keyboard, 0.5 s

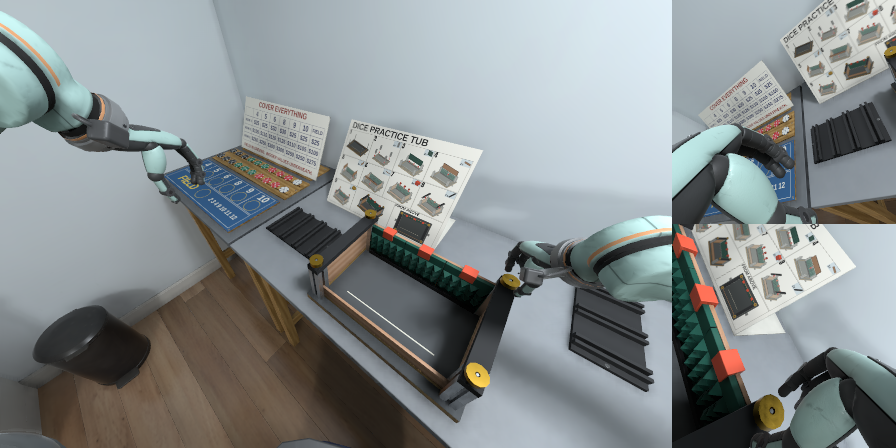R 318 364 240, 0 100 0, 25 0 97, 26, tips 13 12 104, 13 66 106, 5 36 61. L -256 195 317, 0 100 0, -20 0 -98, 40, tips 13 -13 105, 20 -65 106, 6 -66 106. Base. Camera 517, -2 67 74, 100 3 0

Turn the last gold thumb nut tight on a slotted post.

R> r67 x1
